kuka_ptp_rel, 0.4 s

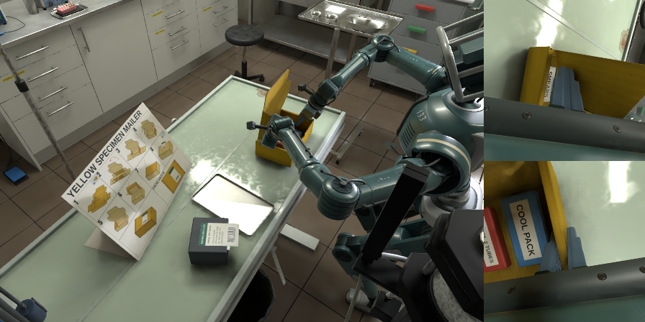R joints 100 18 -107 95 -108 69 -100, 534 -23 41, 44 3 -90, 6 -100 -1, 9. L joints 102 59 -103 100 100 -44 51, 567 206 122, 49 -48 -73, 6 -82 57, 0. Torso joints 314. Base. Camera 158 1011 909, 38 -59 -72, -84 -54 0

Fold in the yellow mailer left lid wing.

R: PTP_REL {A1 0.04, A2 -0.04, A3 0.02, A4 0.02, A5 0.02, A6 0.07, A7 0.04}
R: GRIP(6.2)
L: PTP_REL {A1 4.90, A2 -12.43, A3 -4.76, A4 -3.22, A5 -15.10, A6 -5.95, A7 13.51}
L: GRIP(0.2)
